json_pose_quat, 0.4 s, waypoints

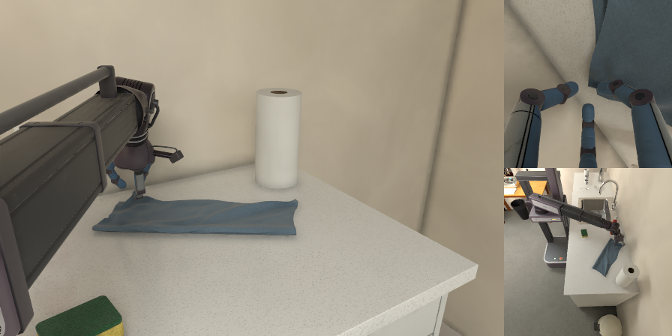R 445 820 957, 4 47 -88, -86 -43 -27, 30, tips 0 -23 147, 20 12 147, -20 12 147. Camera 250 -27 1330, 48 80 -37, 86 -51 1
{"arm": {"position": [0.445, 0.820, 0.957], "rotation": [0.220, -0.839, 0.486, 0.102], "gripper": 0.030, "thumb": [0.000, -0.023, 0.147], "index": [0.020, 0.012, 0.147], "middle": [-0.020, 0.012, 0.147]}}

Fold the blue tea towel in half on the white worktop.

{"arm": {"position": [0.441, 0.822, 0.956], "rotation": [0.215, -0.841, 0.486, 0.102], "middle": [-0.019, 0.012, 0.147]}}
